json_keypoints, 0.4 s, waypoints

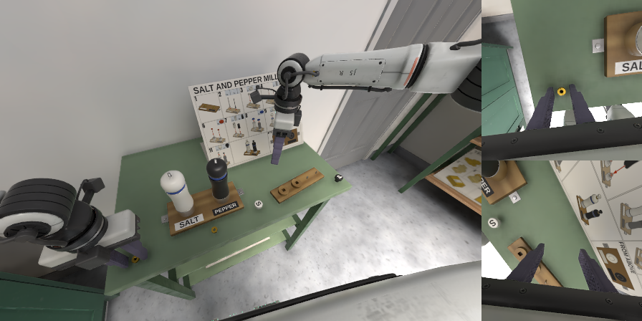R 518 -221 85, 0 0 -100, 90 -43 0, 72. L 302 222 14, 0 0 -100, 21 -98 0, 32. Base. Camera 148 -17 468, 68 -14 -72, -21 -98 0
{"right": {"points": [517.9, -220.6, 205.4, 476.1, -200.9, 85.4, 559.7, -240.5, 85.4]}, "left": {"points": [302.7, 221.6, 134.2, 307.9, 196.0, 14.2, 297.0, 247.0, 14.2]}, "base": [0.0, 0.0, 0.000]}

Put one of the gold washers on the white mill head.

{"right": {"points": [517.8, -220.7, 205.6, 476.0, -201.0, 85.6, 559.6, -240.6, 85.6]}, "left": {"points": [302.5, 221.4, 132.6, 305.3, 207.1, 12.6, 299.1, 235.6, 12.6]}}
